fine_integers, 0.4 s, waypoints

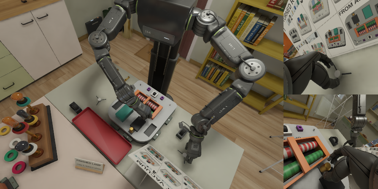R 487 115 93, -1 0 -100, -15 99 0, 32, tips 13 17 104, 20 61 105, 6 62 105, -8 34 55, -18 33 50. L 554 401 44, 0 0 -100, -95 -32 0, 40, tips 13 -13 104, 20 -65 105, 5 -66 105, -8 -34 55, -18 -32 50. Base. Camera 833 251 813, -52 -24 -82, -47 88 4
48729,11451,9259,2324,-31275,-9,3200,1256,1694,10434,1975,6146,10545,555,6163,10534,-849,3390,5531,-1801,3301,4981,55409,40077,4418,-25482,18362,63,4000,1292,-1286,10418,2001,-6534,10514,508,-6557,10500,-796,-3379,5507,-1768,-3243,4952,0,0,0

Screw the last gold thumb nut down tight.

48698,11578,8183,2333,-31346,-35,1856,1265,2354,10435,1976,5227,10548,553,5381,10537,-851,3404,5510,-1746,3307,4906,55408,40087,4413,-25477,18360,71,4006,1301,-1269,10418,2033,-6507,10491,509,-6583,10481,-803,-3370,5552,-1747,-3251,4911,-3,-6,1
